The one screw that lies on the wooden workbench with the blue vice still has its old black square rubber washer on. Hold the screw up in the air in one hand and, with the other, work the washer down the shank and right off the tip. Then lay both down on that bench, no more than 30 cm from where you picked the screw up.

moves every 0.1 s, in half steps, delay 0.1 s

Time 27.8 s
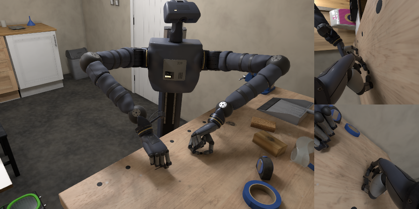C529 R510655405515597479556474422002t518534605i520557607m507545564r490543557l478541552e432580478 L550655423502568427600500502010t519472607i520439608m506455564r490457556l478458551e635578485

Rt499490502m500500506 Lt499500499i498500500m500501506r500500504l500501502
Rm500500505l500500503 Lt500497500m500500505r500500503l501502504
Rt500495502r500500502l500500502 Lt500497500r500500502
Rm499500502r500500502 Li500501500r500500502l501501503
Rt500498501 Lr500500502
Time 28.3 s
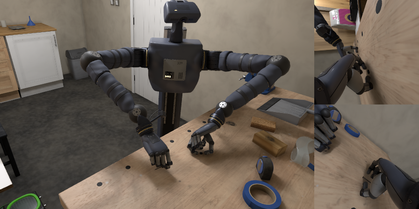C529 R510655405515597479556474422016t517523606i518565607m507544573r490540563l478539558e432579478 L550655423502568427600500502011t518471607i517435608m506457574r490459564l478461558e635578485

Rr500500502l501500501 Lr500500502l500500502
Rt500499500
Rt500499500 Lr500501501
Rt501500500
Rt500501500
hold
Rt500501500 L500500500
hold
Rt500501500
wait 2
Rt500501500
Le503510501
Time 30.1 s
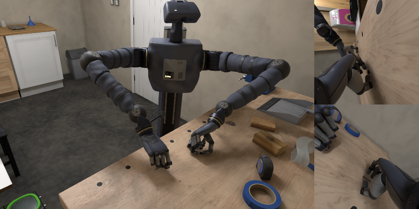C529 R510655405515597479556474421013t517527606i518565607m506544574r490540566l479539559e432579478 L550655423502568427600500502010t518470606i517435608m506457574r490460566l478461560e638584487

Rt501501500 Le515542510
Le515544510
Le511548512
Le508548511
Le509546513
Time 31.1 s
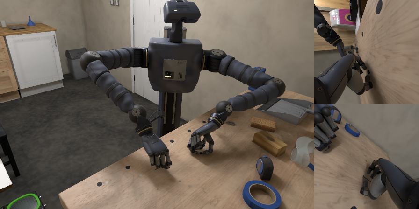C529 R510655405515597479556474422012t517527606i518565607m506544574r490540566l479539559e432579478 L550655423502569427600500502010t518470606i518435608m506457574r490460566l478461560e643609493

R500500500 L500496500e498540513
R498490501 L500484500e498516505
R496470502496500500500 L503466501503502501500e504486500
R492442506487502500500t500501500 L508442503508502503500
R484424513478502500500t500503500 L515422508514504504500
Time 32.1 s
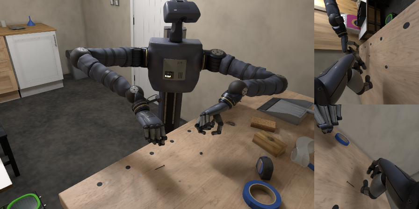C529 R504632409513589456554457428010t518529606i518565607m506544574r490540566l479539559e418578487 L556631426495579439600505497010t518470606i518435608m506457574r490460566l478461560e647604496

R500496500497500499500
hold
hold
hold
R500502500
hold
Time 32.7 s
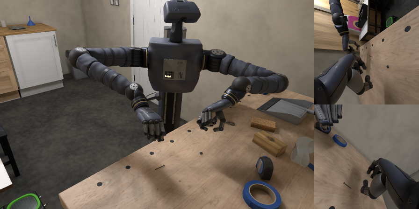C529 R504629409513588453554454429010t518529606i518565607m506544574r490540566l479539559e417579488 L557628426493580440600506496010t518470606i518435608m506457574r490460566l478461560e647603497

R500502500
R500502500
hold
hold
hold
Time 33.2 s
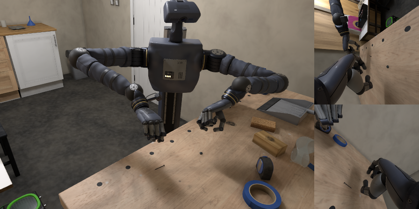C529 R504630409513588453554454429010t518529606i518565607m506544574r490540566l479539559e417579488 L557628426493580441600506496010t518470606i518435608m506457574r490460566l478461560e647603497

hold
hold
hold
hold
hold
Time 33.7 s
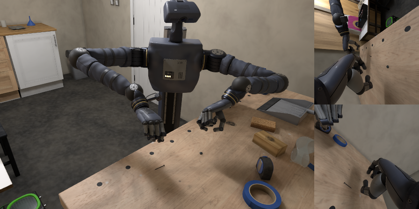C529 R504630409513588453554454429010t518529606i518565607m506544574r490540566l479539559e417579488 L557628426493580440600506496010t518470606i518435608m506457574r490460566l478461560e647603497

done
